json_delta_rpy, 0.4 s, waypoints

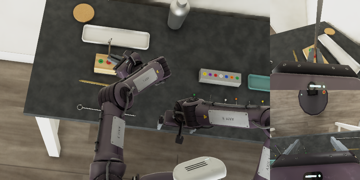R 376 -1 212, 0 0 -100, 0 100 0, 110. L 676 266 114, 48 69 -54, 82 -57 0, 7. Camera -130 249 1747, 38 -5 -92, 10 -99 10

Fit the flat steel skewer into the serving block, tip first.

{"right": {"position": {"x": 0.2, "y": 0.0, "z": 0.0}}, "left": {"position": {"x": 0.2, "y": -0.1, "z": -2.2}, "rotation": {"roll": -0.3, "pitch": 0.3, "yaw": 0.0}, "grip": 0.16}}
